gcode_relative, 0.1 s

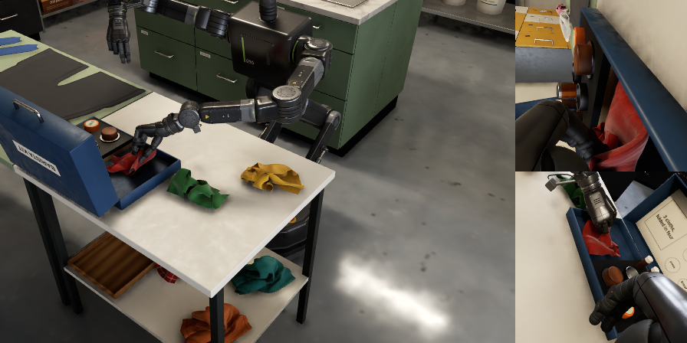R 446 -351 211, 0 0 -100, 70 71 0, 26, tips 15 26 124, 24 67 126, 6 68 125, -10 40 66, -21 39 59. L 702 -39 54, 71 -4 -71, -1 100 -6, 0, tips 14 -36 126, 22 -51 126, 7 -49 127, -10 -43 56, -22 -42 51. Base. Camera 1579 1034 1044, -65 -45 -61, -59 81 3

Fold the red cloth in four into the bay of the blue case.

T1 G91 G1 X0.0 Y0.0 Z0.0 A0.0 B0.0 C0.0 S26.4
T2 G91 G1 X0.2 Y6.2 Z-4.8 A-0.2 B0.0 C-0.1 S0.0
